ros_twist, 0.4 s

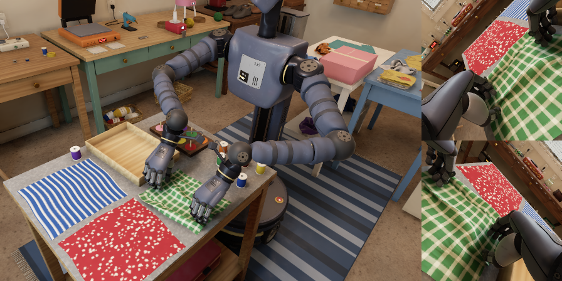R 651 78 795, 3 1 -100, 96 29 4, 29, tips 15 22 124, 21 67 125, 4 66 125, -12 67 122, -27 70 109. L 637 258 795, 4 -1 -100, -99 12 -4, 26, tips 15 -26 124, 21 -67 125, 4 -67 125, -12 -67 122, -28 -69 110. Base. Camera 1101 669 1525, -61 -53 -59, -69 72 7

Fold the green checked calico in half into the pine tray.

right_twist: {linear: {x: 0.007, y: 0.003, z: 0.001}, angular: {x: -0.02, y: 0.01, z: 0.02}}
right_gripper: {position: 0.047}
right_thumb: {thumb_x: -0.001, thumb_y: -0.012, thumb_z: -0.001}
right_index: {index_x: 0.000, index_y: 0.012, index_z: 0.000}
right_middle: {middle_x: 0.000, middle_y: 0.013, middle_z: 0.000}
right_ring: {ring_x: 0.000, ring_y: 0.013, ring_z: 0.000}
right_little: {little_x: 0.000, little_y: 0.012, little_z: 0.000}
left_twist: {linear: {x: 0.007, y: 0.002, z: 0.001}, angular: {x: 0.00, y: 0.02, z: -0.01}}
left_gripper: {position: 0.048}
left_thumb: {thumb_x: 0.001, thumb_y: 0.018, thumb_z: -0.002}
left_index: {index_x: 0.000, index_y: -0.013, index_z: 0.000}
left_middle: {middle_x: 0.000, middle_y: -0.013, middle_z: 0.000}
left_ring: {ring_x: 0.000, ring_y: -0.013, ring_z: 0.000}
left_little: {little_x: 0.000, little_y: -0.013, little_z: 0.000}
cmd_vel: {linear: {x: 0.000, y: 0.000}, angular: {z: 0.000}}
